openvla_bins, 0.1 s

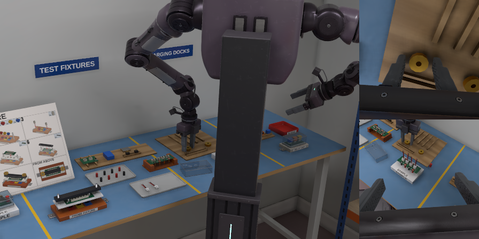R 435 -62 1869, -77 31 55, 33 -55 77, 110. L 37 119 2080, -3 92 38, 66 -27 70, 42. Base. Camera 922, 2 -92 -38

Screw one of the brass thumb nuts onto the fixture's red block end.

128 128 128 128 128 128 255 128 128 128 128 128 128 97 128 128 128
